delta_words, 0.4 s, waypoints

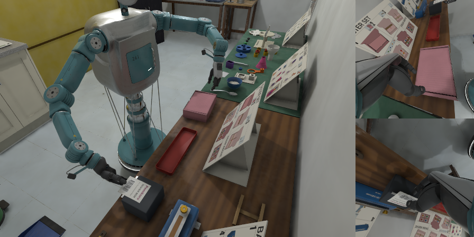R -220 698 439, 89 0 -46, 14 96 26, 11, tips 15 29 124, 15 65 126, 6 43 74. L 180 638 1045, -28 95 12, -21 -18 96, 29, tips 15 -16 124, 15 -77 126, 7 -44 74. Base. Camera 772, -2 65 76, 100 2 0

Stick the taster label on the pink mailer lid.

R right 0 close 10t500506500i501490500m500500500 L right 0t500499500i500500500m500500500 B500500500
